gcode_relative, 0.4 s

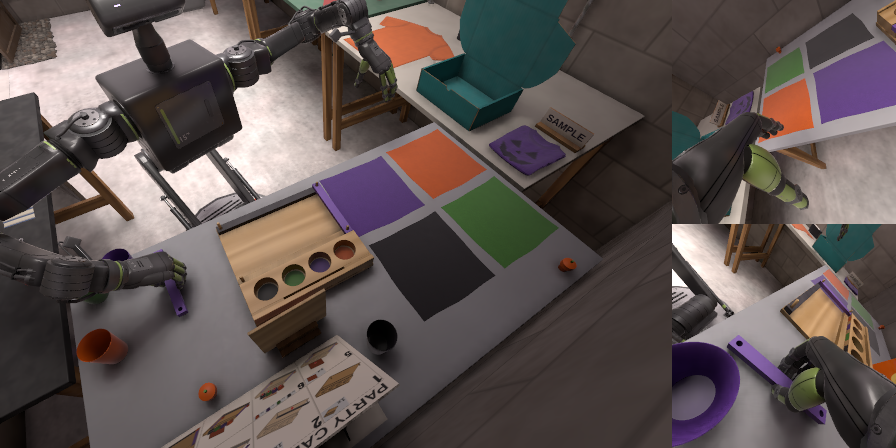R 384 -317 23, -1 -1 -100, 7 100 -1, 16, tips 17 32 124, 21 64 126, 4 62 125, -12 60 121, -28 60 109. L 367 472 165, 0 -1 -100, -100 -9 0, 96, tips 15 12 123, 21 -106 124, 4 -106 125, -13 -107 122, -28 -104 102. Base. Camera 885 -260 725, -37 41 -83, 73 69 1

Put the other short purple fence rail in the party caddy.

T1 G91 G1 X5.2 Y13.1 Z40.1 A0.0 B0.0 C0.0 S0.8
